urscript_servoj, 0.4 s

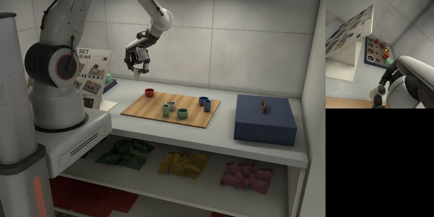R joints 11 30 98 30 65 -128, 637 33 146, 1 2 -100, 34 94 2, 14, tips 25 41 155, 25 89 157, 9 64 91, -15 60 82, -31 58 74. Torso joints 572. Base. Camera -620 -633 580, 84 36 -40, 39 -92 0
servoj([0.1861, 0.5240, 1.7151, 0.5248, 1.1308, -2.2322])
rq_move(230)
set_thumb([0.025, 0.041, 0.155])
set_index([0.025, 0.089, 0.157])
set_middle([0.009, 0.064, 0.091])
set_ring([-0.015, 0.060, 0.082])
set_little([-0.031, 0.058, 0.074])
set_torso([0.572])
set_base([0.000, 0.000, 0.0000])

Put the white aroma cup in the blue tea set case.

servoj([0.0114, 0.5341, 1.7033, 0.6152, 1.0097, -2.0902])
rq_move(255)
set_thumb([0.025, 0.045, 0.154])
set_index([0.025, 0.085, 0.155])
set_middle([0.009, 0.063, 0.091])
set_ring([-0.014, 0.060, 0.081])
set_little([-0.030, 0.058, 0.074])
